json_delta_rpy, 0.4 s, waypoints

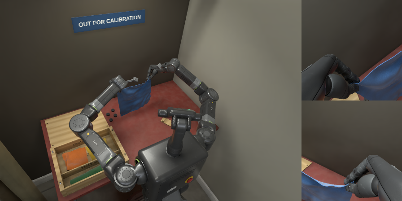R 603 -220 1191, 12 38 -92, 99 7 15, 0, tips 13 39 126, 24 47 125, 6 51 126, -10 43 56, -22 42 51. L 601 5 1162, 17 -12 -98, -97 13 -18, 0, tips 15 -36 126, 25 -48 125, 8 -50 127, -10 -43 56, -22 -41 51. Base. Camera -318 369 2026, 59 -41 -69, -49 -87 9

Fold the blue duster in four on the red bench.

{"right": {"position": {"x": 3.0, "y": 5.2, "z": -14.0}, "rotation": {"roll": 2.1, "pitch": 0.6, "yaw": 2.8}, "thumb": {"thumb_x": 2.9, "thumb_y": 19.4, "thumb_z": -6.5}, "index": {"index_x": -2.4, "index_y": -6.8, "index_z": -2.6}, "middle": {"middle_x": -0.6, "middle_y": -7.7, "middle_z": -4.0}, "ring": {"ring_x": -0.2, "ring_y": 0.3, "ring_z": -0.3}, "little": {"little_x": 0.6, "little_y": -0.4, "little_z": 0.7}}, "left": {"position": {"x": 6.7, "y": 7.7, "z": 6.0}, "rotation": {"roll": 5.2, "pitch": 0.7, "yaw": -2.7}, "thumb": {"thumb_x": 1.1, "thumb_y": -20.8, "thumb_z": -7.1}, "index": {"index_x": -3.1, "index_y": 7.6, "index_z": -2.5}, "middle": {"middle_x": -2.1, "middle_y": 8.8, "middle_z": -5.5}, "ring": {"ring_x": -0.6, "ring_y": 0.4, "ring_z": 0.2}, "little": {"little_x": 0.7, "little_y": 1.0, "little_z": 0.8}}, "base": {"forward": 0.3, "left": 0.1, "turn_left": 0.0}}
